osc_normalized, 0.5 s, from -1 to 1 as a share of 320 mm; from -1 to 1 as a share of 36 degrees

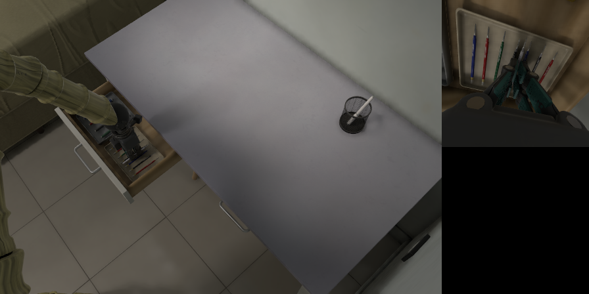R 688 -258 678, -1 0 -100, -71 -71 0, 4. Camera 46 -698 1916, 48 10 -87, 7 -100 -7

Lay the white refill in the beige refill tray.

[-0.001, 0.000, -0.011, 0.000, 0.000, 0.000, 1.00]
